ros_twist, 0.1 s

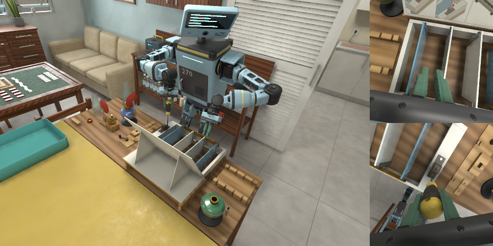R 420 62 253, 1 -1 -100, 69 -73 1, 32. L 418 362 188, 53 11 -84, 1 -99 -13, 13. Base. Camera 1250 805 942, -65 -47 -59, -63 78 7

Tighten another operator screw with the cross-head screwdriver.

right_twist: {linear: {x: 0.001, y: -0.004, z: 0.000}, angular: {x: 0.01, y: 0.01, z: -2.10}}
right_gripper: {position: 0.000}
left_twist: {linear: {x: 0.000, y: 0.000, z: 0.000}, angular: {x: 0.00, y: 0.00, z: 0.00}}
left_gripper: {position: 0.013}
cmd_vel: {linear: {x: 0.000, y: 0.000}, angular: {z: 0.00}}
